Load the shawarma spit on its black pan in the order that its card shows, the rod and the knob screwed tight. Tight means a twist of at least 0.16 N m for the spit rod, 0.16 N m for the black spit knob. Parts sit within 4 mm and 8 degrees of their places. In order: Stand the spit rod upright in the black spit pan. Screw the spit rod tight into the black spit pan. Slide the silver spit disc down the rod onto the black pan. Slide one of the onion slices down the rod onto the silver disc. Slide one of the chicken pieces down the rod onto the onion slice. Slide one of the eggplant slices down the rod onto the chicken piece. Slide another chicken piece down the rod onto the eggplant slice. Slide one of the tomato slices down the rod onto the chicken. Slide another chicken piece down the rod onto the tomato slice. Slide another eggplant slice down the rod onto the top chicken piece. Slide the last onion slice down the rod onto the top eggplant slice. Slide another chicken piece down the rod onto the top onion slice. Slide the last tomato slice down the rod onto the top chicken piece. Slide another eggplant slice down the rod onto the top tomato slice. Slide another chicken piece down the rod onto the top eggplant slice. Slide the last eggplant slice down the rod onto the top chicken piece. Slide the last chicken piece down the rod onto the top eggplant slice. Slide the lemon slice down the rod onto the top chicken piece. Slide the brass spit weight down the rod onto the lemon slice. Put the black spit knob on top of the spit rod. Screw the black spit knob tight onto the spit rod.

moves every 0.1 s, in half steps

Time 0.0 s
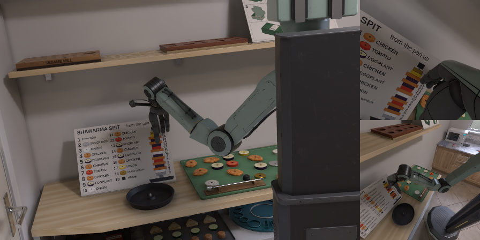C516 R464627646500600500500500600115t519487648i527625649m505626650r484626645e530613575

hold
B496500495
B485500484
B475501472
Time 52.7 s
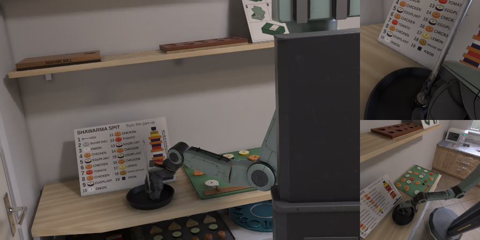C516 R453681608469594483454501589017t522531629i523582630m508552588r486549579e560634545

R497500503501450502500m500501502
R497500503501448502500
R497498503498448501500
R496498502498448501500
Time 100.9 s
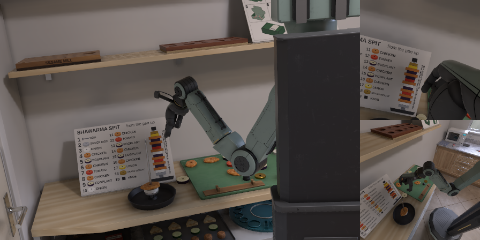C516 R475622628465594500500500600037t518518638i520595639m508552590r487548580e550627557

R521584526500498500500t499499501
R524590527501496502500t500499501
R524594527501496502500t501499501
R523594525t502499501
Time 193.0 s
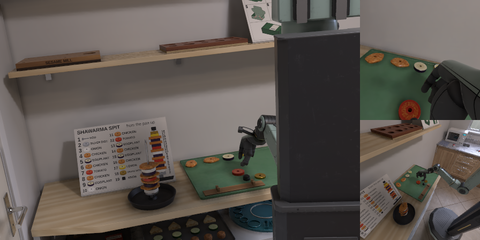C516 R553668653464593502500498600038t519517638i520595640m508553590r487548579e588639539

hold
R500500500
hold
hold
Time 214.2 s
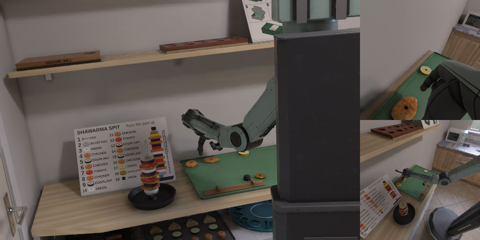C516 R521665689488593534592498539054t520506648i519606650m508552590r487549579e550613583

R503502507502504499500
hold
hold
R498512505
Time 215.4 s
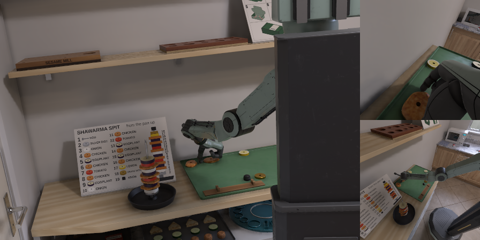C516 R520678695489593535593498537054t520506648i519606650m508552590r487549579e545603591

hold
hold
Rt499503501i500499500
Rt500505500i500496500
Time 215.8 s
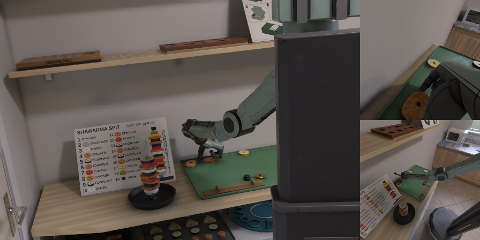C516 R520678695488593534593498537054t520506649i519606650m508552590r487549579e545603591

Rt500506498
Rt500505499i500496499
R502508499t499506497i500497497
Rt499507501i500496500m500500499r500500499
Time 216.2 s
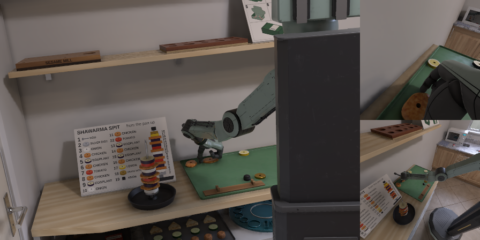C516 R519678695488593534593498537048t521510647i519601648m508552590r487549579e545603591

Rt500510501i501493501m500499496r500500496
hold
Rm500500496r500500496
Rm500500496r500500497
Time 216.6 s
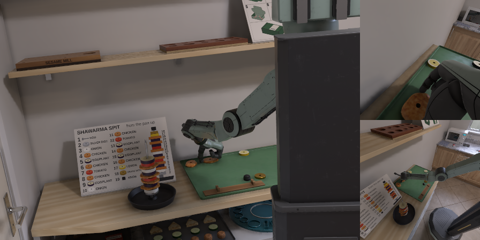C516 R519678695488593534593498537046t521511648i520599650m508552585r487549575e545603591

Rm500500496r500500497
Rm500500496r500500497
Rm500500496r500501497
hold
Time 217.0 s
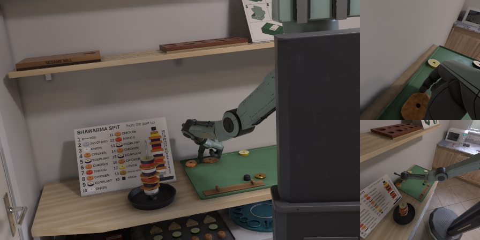C516 R519678695488593534593498537046t521511648i520599650m508552580r487549571e545603591

Rm500501497r500501498
R504506498
R503494497r500501498
R503476492
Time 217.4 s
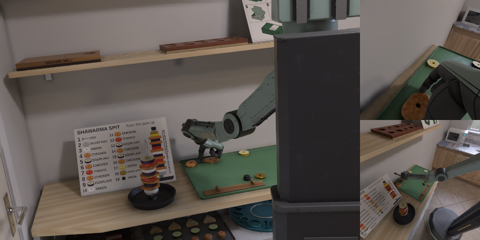C516 R520677694489593534593498537045t520512648i520600650m508553577r487550569e546604591

R498456486500498500500
R494444479500494500500
R486440471501490497500
R476444462499486498500
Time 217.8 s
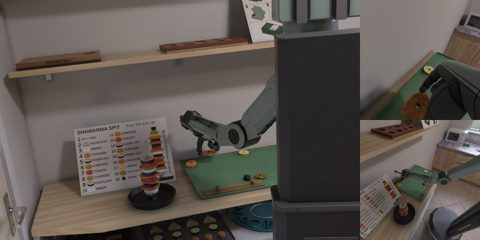C516 R517665689487593534590497542045t520512648i520600650m508553577r487551568e548612584

R466448453500482500500
R458446446500476500500
R453440437500472500500
R449436432500472500500
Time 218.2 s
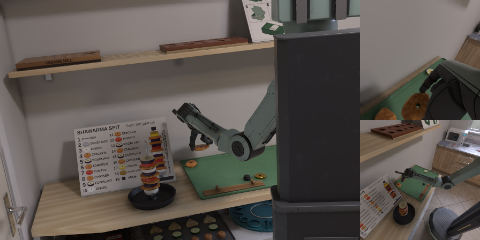C516 R508652676481593531581497558045t520512648i520600650m508553577r487551568e550619574

R447436433500472500500
R447438433500470500500
R447438433498470501500
R448436435498470501500
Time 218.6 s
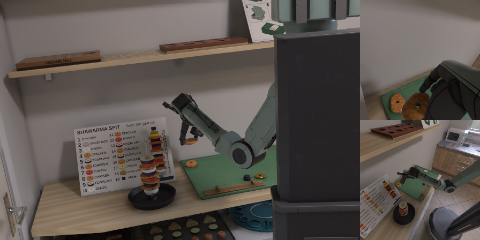C516 R496638661475593526566497575045t520512648i520600650m508553577r487551568e549623566

R448436435500470500500
R447436433500470500500
R447436433497470499500
R445436434497470499500
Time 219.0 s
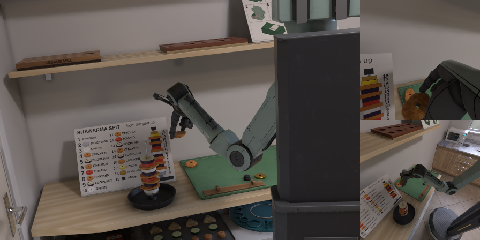C516 R484624646470593520548497588045t520512648i520600650m508553577r487551568e546623562

R445436434498470501500
R445442429500470500500
R442450427500468500500
R439462424498468501500
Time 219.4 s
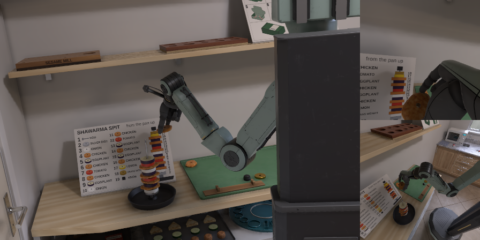C516 R471612630466593513526496596045t520512648i520600650m508553577r487551568e540621559

R437476420498468501500
R438492422498470501500t502506500i500494500m500501499
R441502425498472501500
R453506439500478500500
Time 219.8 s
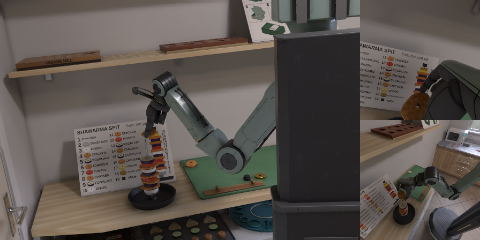C516 R458611612465593505504497600046t522512648i520600650m508554577r487551568e536620553

R471504460501486502500
R486502482t499507499
R496500495498498501500
hold
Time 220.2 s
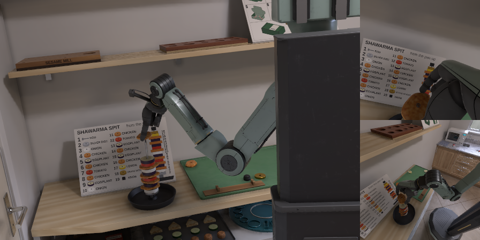C516 R455611608464593503500497600046t521512648i519600650m508554577r487551568e535621551

hold
R502508499
R501518497
R502524499
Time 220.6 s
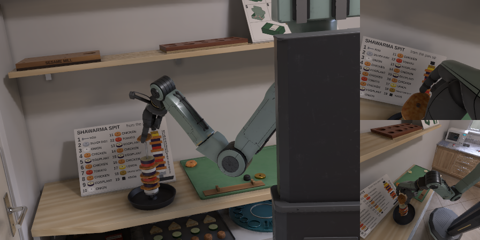C516 R455613608464593503500497600046t520512648i519600650m508554576r487551568e536622550

R500526500
R501518502
R502506504
R502500499
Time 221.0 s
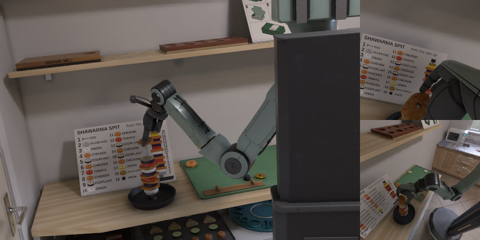C516 R455617609464593503500497600046t520512648i519600650m508554577r487551568e538623550

R502500495
R498500496
R495504498
R498514501
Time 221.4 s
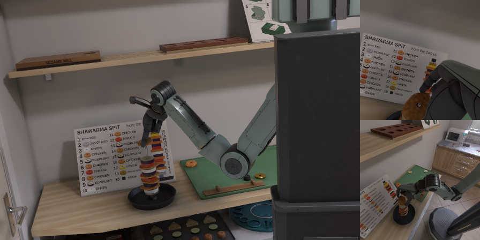C516 R455618608464593503500497600045t520512648i519600650m508554576r487551568e538623549

R503530501
R503552501
R503568501
R500558500
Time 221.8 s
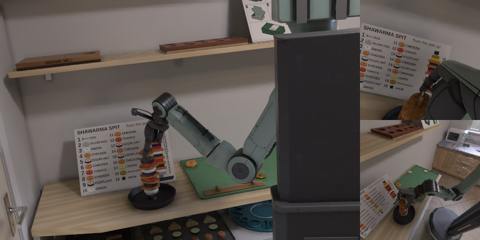C516 R455628608464593503500497600045t520512648i519600650m508554576r487551568e544627547

R500538500t500504500i500495500
Rt500501500i500498500
R502500499t501500500i500501500
R500494500t501500500
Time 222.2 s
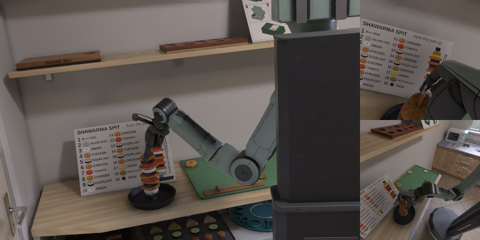C516 R455633608464593503500497600047t521511648i519601650m508554576r487551568e546628546

R500494500t501499500i500501500
Ri500501500
Rt500497500i500503500
Rt499495501i500505500m500499504r500499503
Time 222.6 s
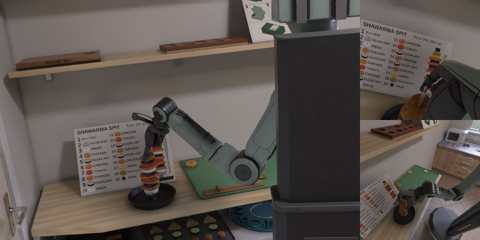C516 R455632608464593503500497600050t521509648i519604650m508554577r487551568e545628546

Rm500499508r500499506
Rt499497501i500503500m500498509r500498508
R504498500t499498500m500500507r500499507
R517496499m500500505r500499505
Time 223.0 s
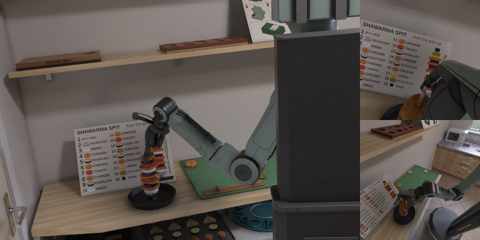C516 R456632608464593503500497600056t520505649i519607650m508552587r487549577e546628546

R536496503498500501500
R563496507496500500500m500500502
R585498513t500503500i500499500r500500501
R594506524t500506500i500495500m500500501
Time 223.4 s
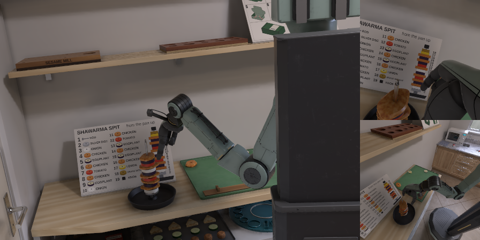C516 R471632610464593501500499600055t519506648i519607650m508552589r487548579e553631546

R596516534t500509496i500492496
R596520539t500505498i500490491
R594522539t500504495i500497495
R592522540t500503494i500498495
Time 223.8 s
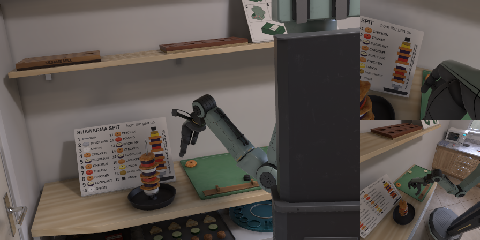C516 R492636619464593501500499600042t520514645i519597643m508552590r487548580e567636544

R592522540
R594522539t500502498i500499499
R594524539t497501499i500500499
R592522540t500500499
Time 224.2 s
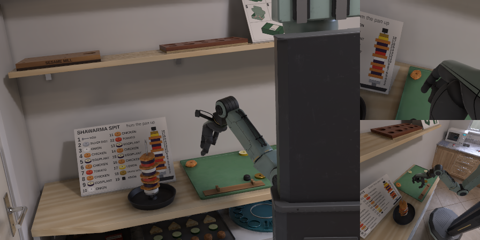C516 R513641628464593500500499600038t518517641i519596641m508552590r487548580e578638540

R592522540
R592522540
R592524540
R594522539
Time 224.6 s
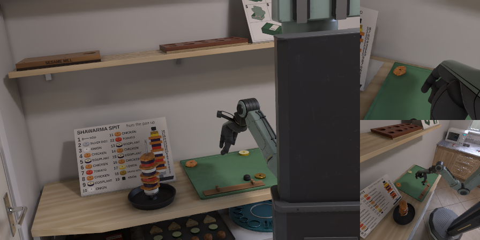C516 R534646637464593500500499600039t519516640i520596641m508552590r487548580e584639538

R594522539
R592522540
R592522540502502499500
R592522540
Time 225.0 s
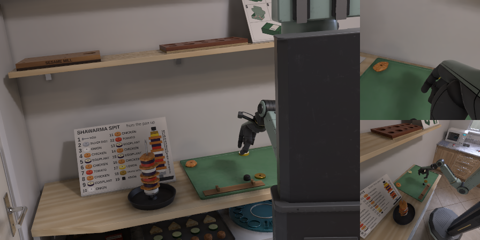C516 R555651646463593501500499600039t520516640i520596641m508552590r487548580e587639539

R592522540
R594522539502500499500
R594522539
R592522540
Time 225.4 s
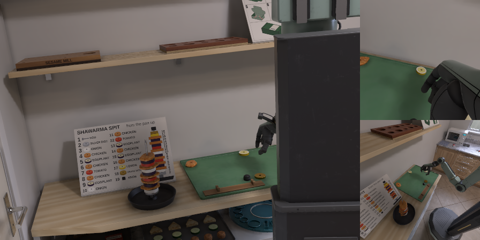C516 R575656655463593501500498600039t520516640i520596641m508552590r487548580e591638544

R592522540501502497500
R592522540
R594522539
R594522539
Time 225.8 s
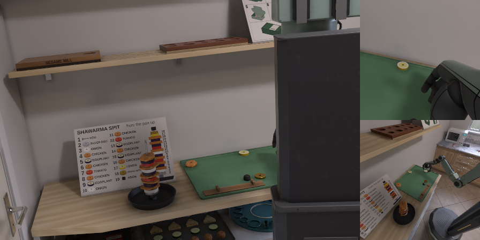C516 R596661664463593502500498600039t520516640i520596641m508552590r487548580e597636553

R591522538
R584524537
R574526532
R552520522
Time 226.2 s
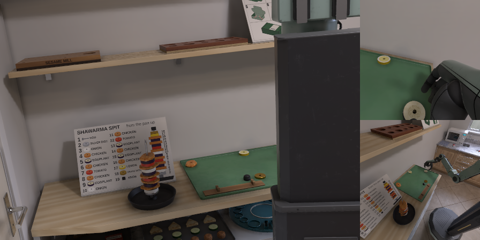C516 R614667672463593502500498600039t520516640i520596641m508552590r487548580e605632563

R529512512
R510504504
R503500501
R500500500502500499500
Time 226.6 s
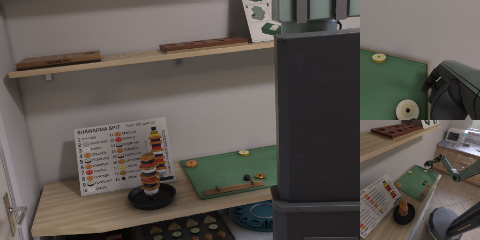C516 R617668673464593502500498600039t520516640i520596641m508552590r487548580e607631565

R500500500502500499500
hold
R497504499
R491516499
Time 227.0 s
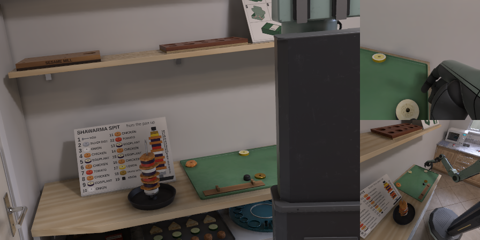C516 R616669673464593503500497600039t520516640i520596641m508552590r487548580e607631564

R487530501
R484540502
R481546501
R483540501
